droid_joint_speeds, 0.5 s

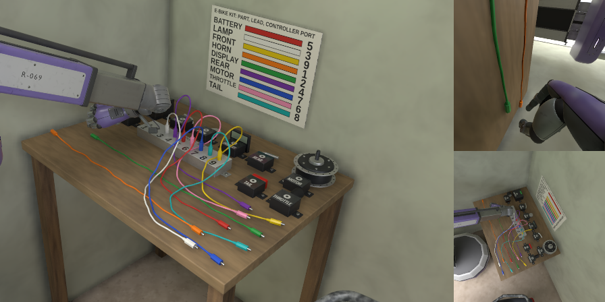R joints -11 67 156 52 -109 161, 503 264 55, -7 86 -50, -100 -9 -2, 6, tips 15 30 122, 16 65 123, 6 36 87, -8 31 79, -18 32 70. Torso joints 697. Base. Camera -42 -892 663, 61 63 -48, 75 -66 9

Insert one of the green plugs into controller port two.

[0.00, -0.10, 0.030, -0.02, 0.06, -0.08, 0.94, 0.000, 0.000, 0.000, 0.000, 0.000, 0.000, 0.000, 0.000, 0.000, 0.000, 0.000, 0.000, 0.000, 0.000, 0.000, 0.000, 0.000, 0.000, 0.000]
